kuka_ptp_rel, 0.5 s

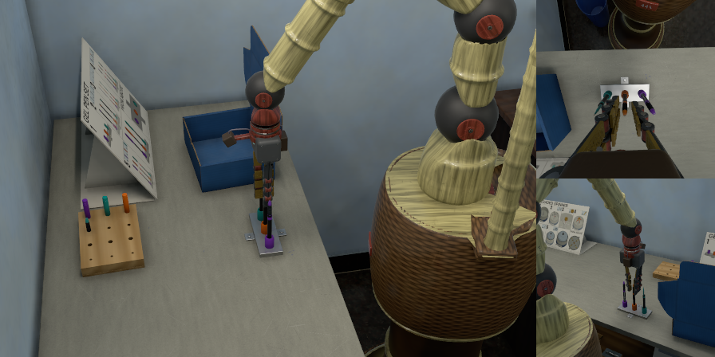R joints 0 0 37 111 0 31 164, 452 0 129, 0 0 -100, -27 96 0, 24. Torso joints 254. Base. Camera 367 1310 1193, 5 -79 -61, -100 -6 0

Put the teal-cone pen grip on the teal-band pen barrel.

PTP_REL {A1 0.09, A2 -3.61, A3 -4.09, A4 0.01, A5 -0.10, A6 7.59, A7 -2.21}
